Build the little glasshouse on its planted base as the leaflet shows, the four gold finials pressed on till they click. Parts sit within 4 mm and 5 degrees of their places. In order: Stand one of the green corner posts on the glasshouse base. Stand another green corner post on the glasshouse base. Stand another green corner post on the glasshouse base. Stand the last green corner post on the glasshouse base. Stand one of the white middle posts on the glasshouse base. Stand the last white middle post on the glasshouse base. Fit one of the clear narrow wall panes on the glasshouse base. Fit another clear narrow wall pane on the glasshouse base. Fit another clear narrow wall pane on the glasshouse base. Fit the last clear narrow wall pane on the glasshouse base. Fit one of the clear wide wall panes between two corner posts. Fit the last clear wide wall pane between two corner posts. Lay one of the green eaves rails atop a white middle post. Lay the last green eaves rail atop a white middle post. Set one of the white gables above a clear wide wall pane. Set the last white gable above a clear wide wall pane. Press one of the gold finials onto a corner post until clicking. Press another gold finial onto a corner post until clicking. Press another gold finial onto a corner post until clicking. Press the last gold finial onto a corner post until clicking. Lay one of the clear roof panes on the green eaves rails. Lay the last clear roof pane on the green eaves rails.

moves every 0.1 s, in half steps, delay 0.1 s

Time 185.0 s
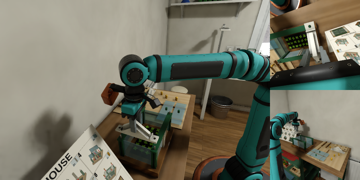C528 R494606361500600501457501410031

R503514501
hold
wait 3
R504496503
R504496505
hold
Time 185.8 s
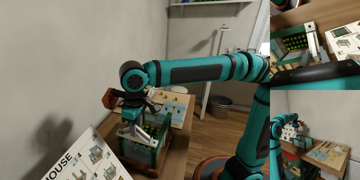C528 R494609361500600500457500410031

hold
hold
R503504501
R504512503498498501500
R504520503
R505522502
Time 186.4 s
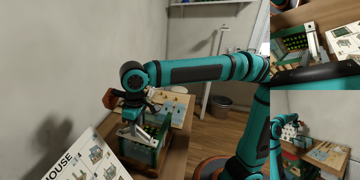C528 R494610361500600500457500410031

R504522500
R503522501
R503518501
R503514501
hold
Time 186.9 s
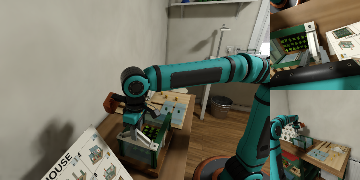C528 R494615361500600500457500410031

hold
R503498501
hold
hold
R503498501500500500513
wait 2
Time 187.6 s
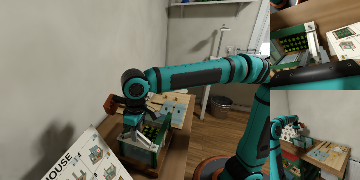C528 R494617361500600500457500410034

hold
R503490501
R503478501
R503456501
R503430501
R504422518500506500500
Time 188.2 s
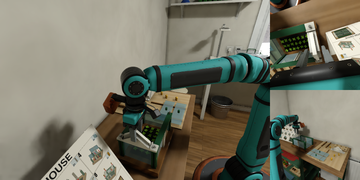C528 R494614361500600500457500410044

R510432544500514500500
R517460578500524500500
R524488609500532500500
R526508627500536500500
R527520636500540500500
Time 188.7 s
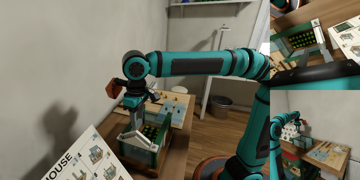C528 R496603371500600500448500415044

R529522638500540500503
R529522639500542500500
R531522640502542499500
R529522639503542500500
R529522640503540500500
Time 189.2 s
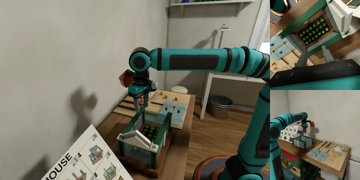C528 R501608398500600498426499433047

R529522639503540500500
R529522641503540500500
R530522640503542499500
R529522640503542499500
R529522638500542500500
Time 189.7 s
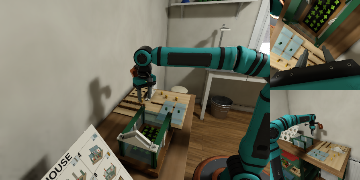C528 R506612427500600499410499457047

R527524639500542500500
R527524638502542501500
R528524639502542499500
R529522639502540498500
R527524640502540498500
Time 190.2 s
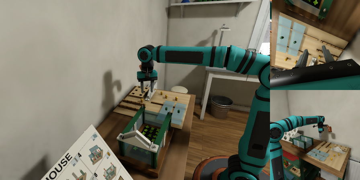C528 R512617455499600499401499485047

R527522639502542498500
R527522639502542500500
R529522639502542500500
R528522638502540500500
R528522637502540500500
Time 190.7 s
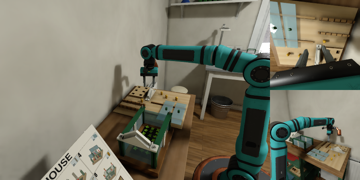C528 R517622483500600499401500514047

R526530627502538500500
R522544610502534499500
R517552579502524499500
R511548545502514499500
R505536517
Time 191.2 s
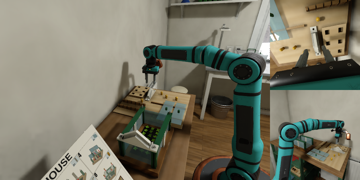C528 R522629508500600499408500539047

hold
R501506497
hold
hold
hold
hold
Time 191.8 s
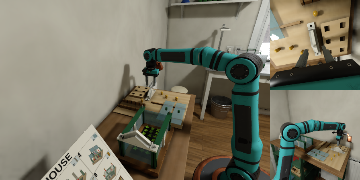C528 R522634511500600500409500541047

R499498494
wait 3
R501496497
hold
hold
R501506497
R501518497
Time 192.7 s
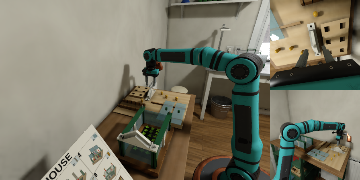C528 R522634510500600500409500541047

R501540497
R501554497
R501558497
R501552497
R501540497
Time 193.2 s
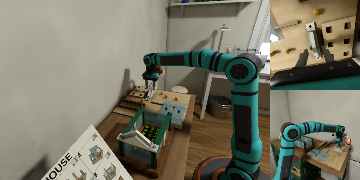C528 R522643510500600500409500541047

R501528497
R501514497
hold
hold
R501498497500500500460
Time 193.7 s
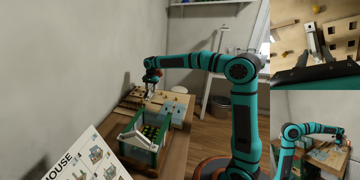C528 R522649510500600500409500541047

R501498497500500500460
R501498497500500500460
hold
R501496497
R501486497
R502474495
R503460477500490500500
